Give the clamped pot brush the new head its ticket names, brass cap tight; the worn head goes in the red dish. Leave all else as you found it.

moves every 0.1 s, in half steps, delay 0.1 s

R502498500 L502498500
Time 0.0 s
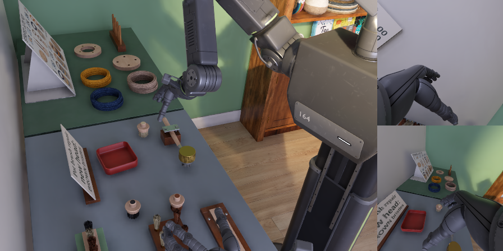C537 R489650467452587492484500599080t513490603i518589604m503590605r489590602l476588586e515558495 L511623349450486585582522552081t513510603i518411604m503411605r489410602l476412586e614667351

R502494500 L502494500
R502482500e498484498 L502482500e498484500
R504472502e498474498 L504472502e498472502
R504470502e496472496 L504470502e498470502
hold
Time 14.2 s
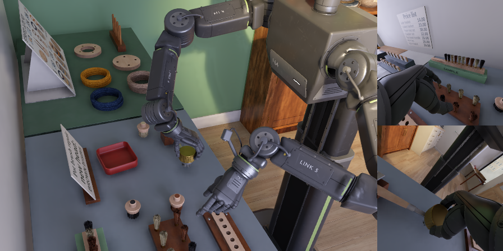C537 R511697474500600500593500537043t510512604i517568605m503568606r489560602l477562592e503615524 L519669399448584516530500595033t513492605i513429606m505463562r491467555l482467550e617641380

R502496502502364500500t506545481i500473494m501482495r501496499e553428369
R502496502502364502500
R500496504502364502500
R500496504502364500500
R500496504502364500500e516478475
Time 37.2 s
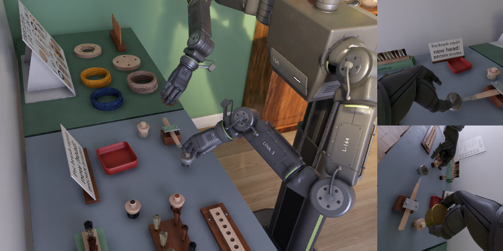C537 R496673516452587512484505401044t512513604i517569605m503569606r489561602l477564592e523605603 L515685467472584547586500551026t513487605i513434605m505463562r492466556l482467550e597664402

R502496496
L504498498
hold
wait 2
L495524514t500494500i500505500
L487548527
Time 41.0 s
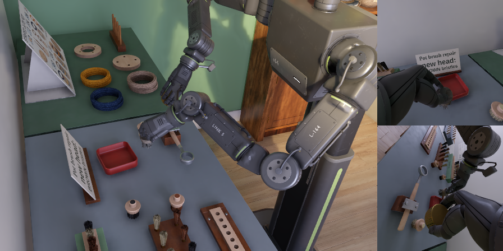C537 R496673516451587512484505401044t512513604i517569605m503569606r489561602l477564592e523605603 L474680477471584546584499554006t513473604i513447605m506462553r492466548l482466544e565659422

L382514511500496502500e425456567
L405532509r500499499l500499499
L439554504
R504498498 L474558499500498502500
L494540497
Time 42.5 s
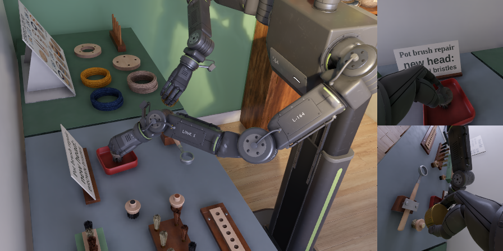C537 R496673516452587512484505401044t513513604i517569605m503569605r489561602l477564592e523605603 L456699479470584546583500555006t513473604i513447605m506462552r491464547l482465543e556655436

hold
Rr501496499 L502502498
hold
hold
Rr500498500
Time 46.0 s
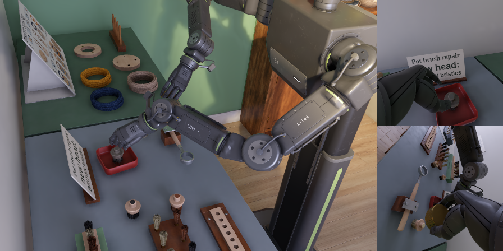C537 R496673516452587512484505401044t510513604i519569605m503570605r489562603l477564592e523605603 L462684472469585543580500560026t513487604i513434605m506463560r491465552l482466548e560655424

L594456421493478491500m500500502l500500501e541488414
L599470417493478491500r500500502e543480410
L599480417493480491500l501500501e524424380
Rt506544481r501496499 L599488417491480491500e507368364
L599496409491478491500r500500501e505338372
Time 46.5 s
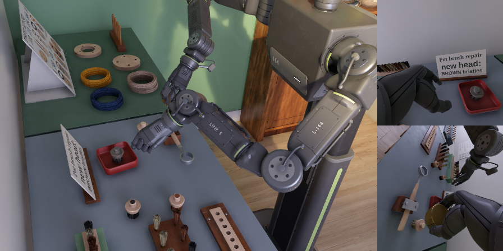C537 R496673516452587512484505401044t511513604i518569605m503570605r489562602l477564592e523605603 L481676456467588533570500571026t513487604i513434605m506463563r491466555l482466549e566644401

L602506404493476489500e514346399
L602514406493476487500l500501501e524370424
L595530413493476487500e530408445
L584544422493478489500e532444461
L564554440495484491500e528482477
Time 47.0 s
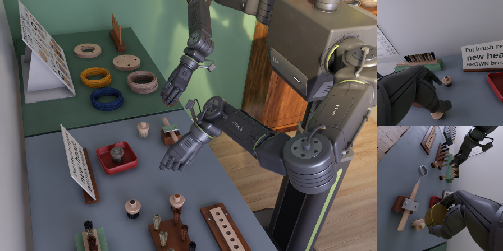C537 R496673516451587512484505401044t512513604i518569605m503569605r489561602l477564592e523605603 L501679437468592523558500582026t513487604i513434605m506463563r491466555l482467550e571620385

L544554458497490494500e523504486
L524538476
L513520489498496498500
hold
hold
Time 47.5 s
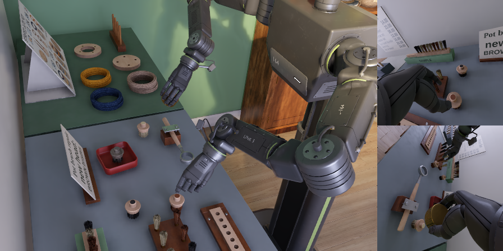C537 R496673516452587512484505401044t512513604i518569605m503569605r489561602l477564592e523605603 L509687430470593519552500585026t513487604i513434605m506463563r491466555l482467550e574621383

hold
L491530505t500497500i500503500
L483558508t500495500i500505500
L481574510500502500500t500495500i500505500
L483566508t500498500i500502500e482534524
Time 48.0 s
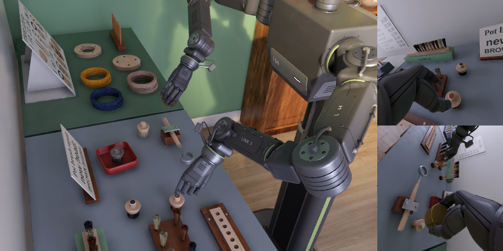C537 R496673516451587512484505401044t512513604i518569605m503569605r489561602l477564592e523605603 L507693431470594518552500585022t513485604i513437605m506463563r491466555l482467550e572626386

L491542505t500494499i500507499m500500499r500500499l500500499e486518517
L498520504t500499500i500502500r500501500l501500500
Lt500495499i500506499l500500499
Lt500501500i500498500m500500501r500500501l500500501
hold
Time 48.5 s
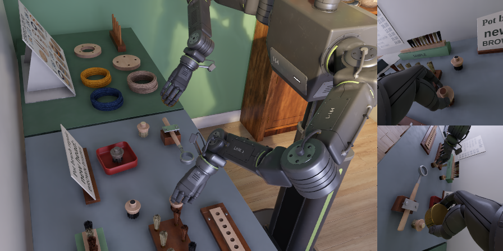C537 R496673516451587512484505401044t512513604i518569605m503569605r489561602l477564592e523605603 L505700432470594519553500585014t513480604i513443605m506463562r492467555l482467550e570628388

hold
Lt500497500i500504500
Rt506544481i499471492m501483496 L502498498500500502500i500504500
Li500504500
Lt500497500i500504500
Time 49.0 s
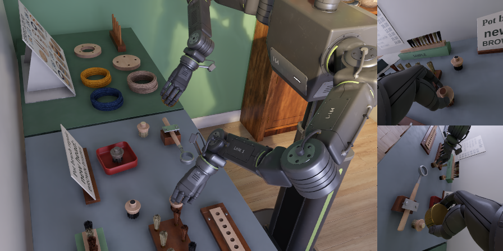C537 R496673516452587512484505401044t513513604i519569605m503569605r489561602l477564592e523605603 L505700432470593519553500585012t513478604i513444605m506463563r492466556l482467551e570628388

Li500504500
Rr500498500 Lt500497500i500504500
Li501504500
Lt500501500i500501500
Rr500500501 Lt500496499i501505498m500500499r500500499l501500499
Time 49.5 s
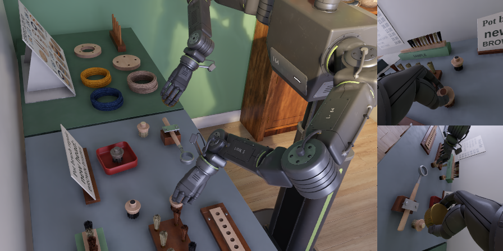C537 R496673516452587512484505401044t514513604i519569605m503569605r489561602l477564592e523605603 L505700431469593519553501585008t513476604i513448606m506463563r492466556l482467551e570628388

L502496500t500491498i501509497m500500497r500500497l501500498
L502478500t501488497i502510496
Rr500502500 L502452500502504500500m500500497l501500498
L504424504502506500500i501510497m500500497r500500498l501500498e504460484
L505406515500512500500i501510497r500500498e502448482
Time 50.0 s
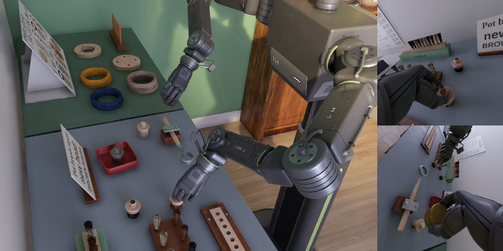C537 R496673516452587512484505401044t514513604i519569605m504569605r489562603l477564592e523605603 L505696432469593519554500584007t513475604i514449605m506463560r492466553l483467548e571625386

Rr500496499 L508408543500518500500m500500497r500500498l500500498e485442492
Rr500494498 L511422571500526500500r500500498l500500498e461432510
L516450598500532500500e443442529
Rr500501500 L517472610500536500500m500500498r500500498l500500498e438462542
L520488619500538500500e439486550
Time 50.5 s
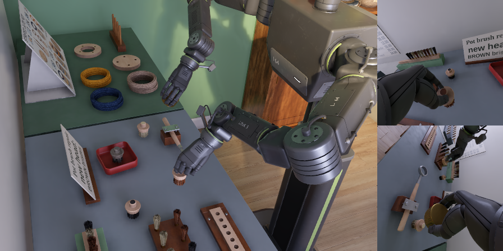C537 R496673516451587512484505401044t514513604i519569605m504569605r489560602l477564592e523605603 L507680444473593524567500575007t513475604i513449605m506463556r492467550l482467545e564613388

L520496621500538500500e434484558
Ri497471492r501498499 L521502615500536500500t502489497m500500498r500499498l500499499e435486564
L518510604500532498500e443498565
L514522578500524500500e461512548
Rr501497500 L511532549500516500500
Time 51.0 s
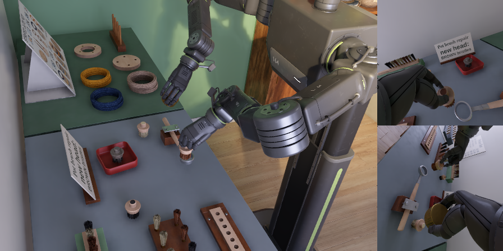C537 R496673516452587512484505401044t515513604i517569605m503569605r489560601l477564592e523605603 L510680469480593530584500555007t513475604i513449605m506463553r492466548l482466544e551612401

L506528523
Rt502545480r500499500
Rr500502500
hold
Rt501545480r501500500
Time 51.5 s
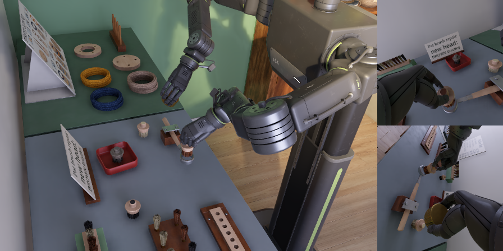C537 R496673516452587512484505401044t515513604i516569605m503569605r489561602l477564592e523605603 L511684473481593531586501551007t513475604i513449605m506463553r492466548l482466544e550615403

Rr501496499
hold
L503502494
L501504492
L501508494
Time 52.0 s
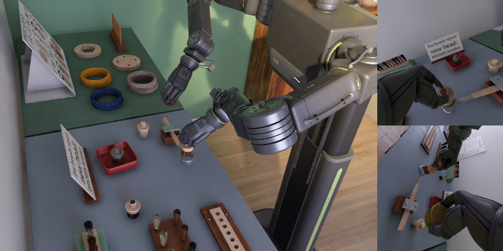C537 R496673516452587512484505401044t513513604i516569605m503569605r489561602l477564592e523605603 L511685473482593531586500551007t513475604i513449605m506463553r492466548l482466544e550615403

L502510496
L502512498
L504514498
L504514500
L502498498
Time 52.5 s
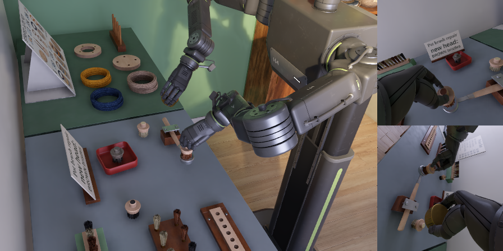C537 R496673516451587512484505401044t513513604i516569605m503569605r489561602l477564592e523605603 L511687473481593531586501551007t514475604i513449605m506463553r492466548l482466544e550617403

hold
L500494498
hold
hold
hold
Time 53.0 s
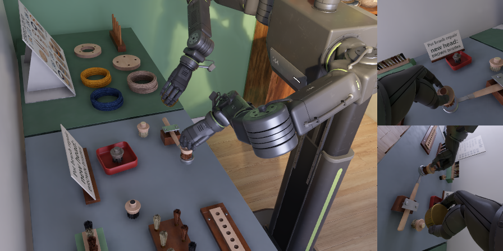C537 R496673516452587512484505401044t513513604i516569605m503569605r489561602l477564592e523605603 L511687473481593531586501551007t514475604i513449605m506463553r492466548l482466544e550616403

hold
hold
L504496500
Rt502545481r500496500 Lt500488496m500499499r500499499l500499499
L506498503
L506502503
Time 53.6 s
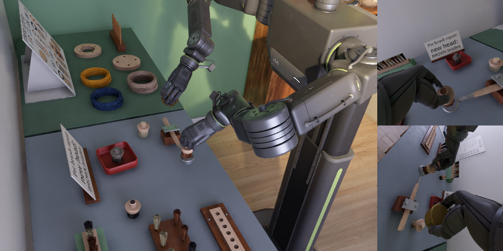C537 R496673516452587512484505401044t512513604i516569605m503569605r489561602l477564592e523605603 L511686473481593531586501551007t513475604i513449605m506462553r492465547l482465543e550616403

Rr501500500 L506506501
L504510500
L504512498
Ri501471493r501496499 L502514498
L502514498
